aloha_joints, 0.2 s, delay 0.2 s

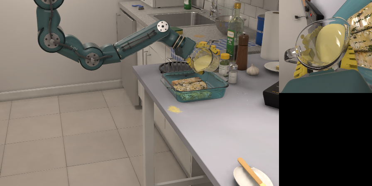R joints 0 -2 48 68 151 60 107, 597 -44 123, 76 -42 -50, -54 3 -84, 77. Torso joints 446. Base. Camera -26 -1342 592, 23 89 -39, 97 -25 -2
[0.000, -0.043, 0.838, 1.185, 2.639, 1.055, 1.867, 0.83, 0.446, 0.000, 0.000, 0.000]

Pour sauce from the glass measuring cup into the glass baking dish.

[0.005, -0.074, 0.833, 1.218, 2.654, 1.002, 1.917, 0.73, 0.446, 0.000, 0.000, 0.000]
